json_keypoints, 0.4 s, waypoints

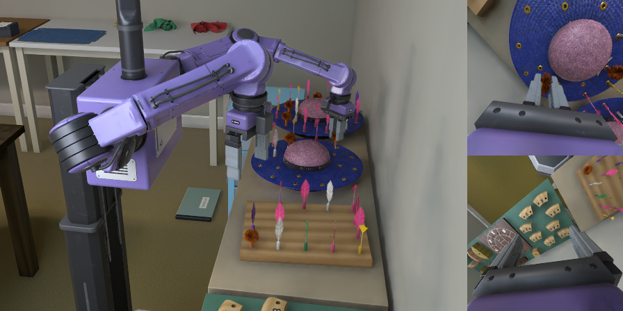R 402 -332 439, 0 0 -100, 39 92 0, 94. L 592 427 170, 0 -1 -100, -74 67 0, 19. Base. Camera 547 -1324 965, -15 88 -45, 98 17 0
{"right": {"points": [402.4, -331.7, 558.9, 380.3, -384.1, 438.8, 424.6, -279.0, 439.0]}, "left": {"points": [592.1, 427.9, 289.6, 577.8, 440.3, 169.6, 606.5, 414.2, 169.7]}, "base": [0.0, 0.0, 0.000]}

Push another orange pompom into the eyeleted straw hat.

{"right": {"points": [402.4, -331.7, 559.0, 380.4, -384.2, 439.0, 424.6, -279.2, 439.1]}, "left": {"points": [590.7, 510.1, 265.7, 579.7, 520.3, 145.7, 602.1, 500.0, 145.7]}}
